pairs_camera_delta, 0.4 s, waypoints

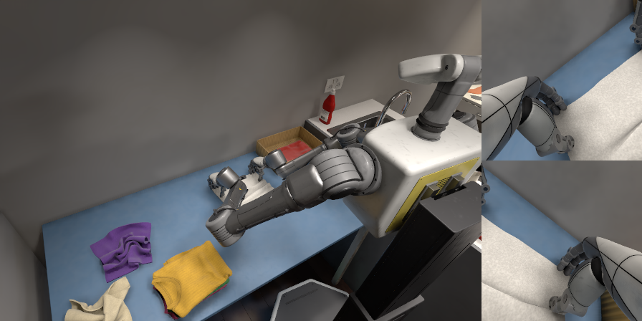R 80 81 1533, -7 73 68, -53 -60 59, 48, tips 13 19 134, 25 83 135, 6 83 135, -11 83 131. L -109 150 1437, -7 73 68, 49 62 -62, 47, tips 13 -19 134, 25 -82 135, 7 -82 135, -11 -83 131. Base. Camera 1081, 5 -75 -66

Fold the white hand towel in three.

R: position x=+0 y=+2 z=+2 grip=-1 thumb thumb_x=+0 thumb_y=+0 thumb_z=+1 middle middle_x=+0 middle_y=+0 middle_z=+0 | L: position x=+0 y=+2 z=+2 grip=+1 thumb thumb_x=+0 thumb_y=+0 thumb_z=+1 | base forward=+0 left=+0 turn_left=+0.0
